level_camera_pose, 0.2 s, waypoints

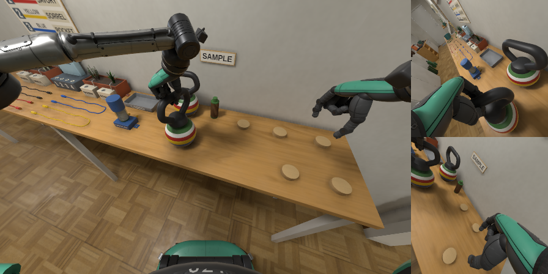R 310 245 265, 0 100 -1, -17 1 98, 41, tips 15 8 124, 15 85 125, 6 44 74, -10 40 66, -21 40 60. L -111 280 415, 9 99 5, 88 -6 -47, 0, tips 15 -36 123, 24 -53 125, 6 -48 123, -10 -42 56, -22 -42 51. Base. Head 0 41. Camera 494, 0 75 66, 100 0 0
R578561316500600499483501598041t500500500i500500500m500500500r500500500l500500500 L472570354509599505588494453000t500500500i500500500m500500500r500500500l500500500 B500500500 E500500

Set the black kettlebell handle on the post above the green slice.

Rr500500499 L473571354509599505588494453000t508471487i494525487m500505497r500501501l501501501
